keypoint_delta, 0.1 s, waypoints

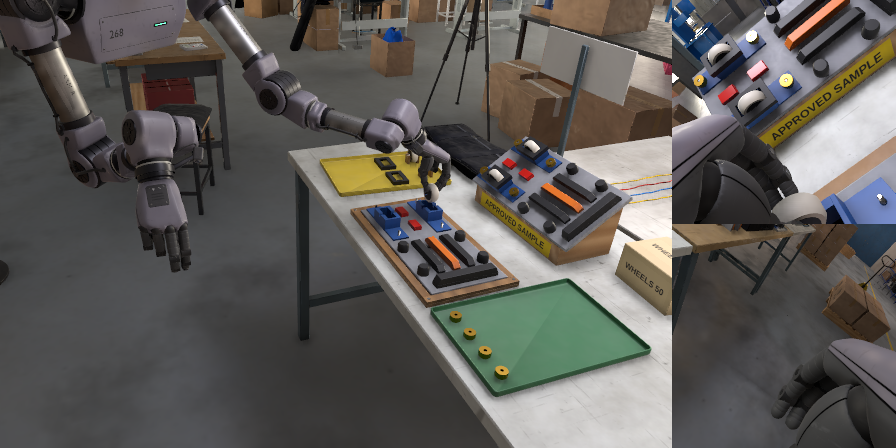R -264 559 830, 0 100 0, 36 0 -93, 29, tips 15 25 124, 22 69 125, 5 69 125, -11 40 66, -27 38 60. L 267 660 1336, 0 100 1, -93 1 -36, 16, tips 15 -31 124, 22 -63 125, 5 -62 126, -12 -43 55, -28 -40 51. Base. Camera 773, 1 50 86, 100 -2 0

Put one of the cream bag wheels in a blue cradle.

R500499501498500504502501496t500500500i500500500m500499500r500500499l500500499 L499504502514501504488501494t502480493i499509497m500512495r500500500l500500500 B500500500
